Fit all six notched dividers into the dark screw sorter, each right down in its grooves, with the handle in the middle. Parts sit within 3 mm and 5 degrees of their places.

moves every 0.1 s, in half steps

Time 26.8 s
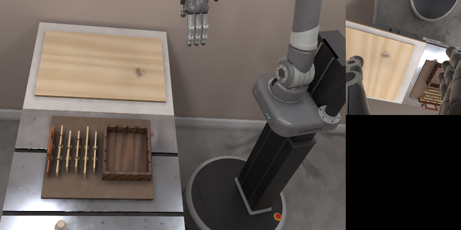C549 R568779614500600500529500404152t500408676i530590678m500590678r470590678e652675575

hold
B504500500
B516500500
B531500500
B544500500
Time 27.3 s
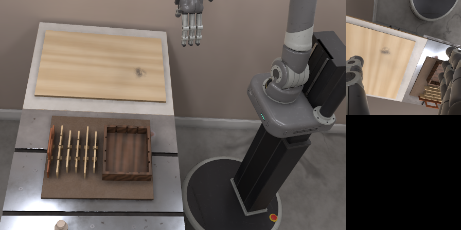C549 R559778611500600500529500404152t500408676i530590678m500590678r470590678e646675573

B552500500
B556500499
B555500499
B550500499
B541500500
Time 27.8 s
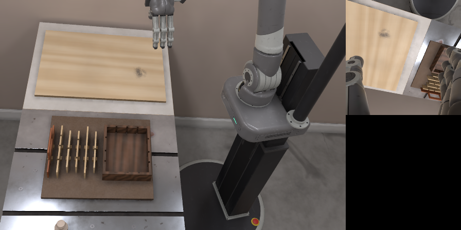C549 R531779603500600500528500404152t500408676i530590678m500590678r470590678e618675565

B528500500
B512500500
hold
hold
hold
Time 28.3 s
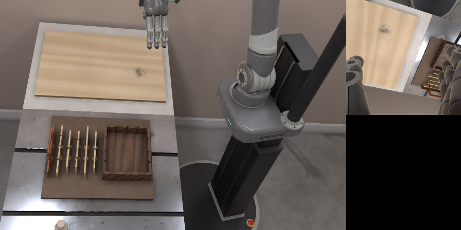C549 R527778602500600500528500404152t500408676i530590678m500590678r470590678e611675563

hold
hold
hold
hold
hold
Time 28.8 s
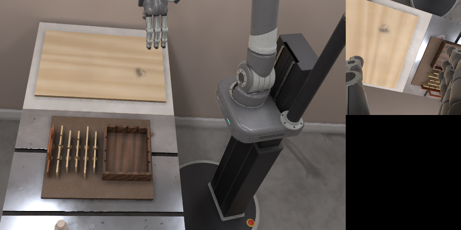C549 R527779602500600500528500404152t500408676i530590678m500590678r470590678e611675563

R497504495500502500500t500503500i500497500m500497500r500497500
R493508488500506500500t500511500i500489500m500489500r500489500
R485516479498512501500t500511500i500488500m500488500r500488500
R480524470498518501500t500510499i500489499m500489499r500489499
R475530461498524501500t500508499i500490499m500490499r500490499
